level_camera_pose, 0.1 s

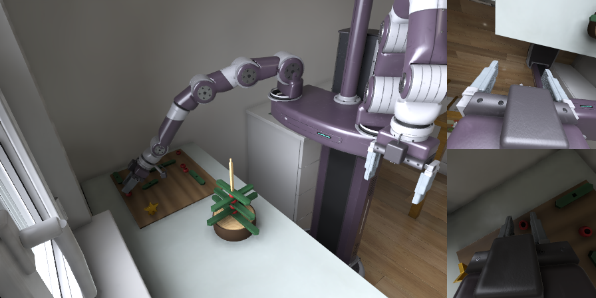R -432 694 893, -69 70 -17, -24 0 97, 37. L 342 408 486, 0 100 0, -58 0 82, 94. Base. Camera 1529, -3 52 85, 100 6 0
R392674473431570483476500597037 L586602371500600500442500582094 B500500500

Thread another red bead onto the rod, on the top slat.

R392677473
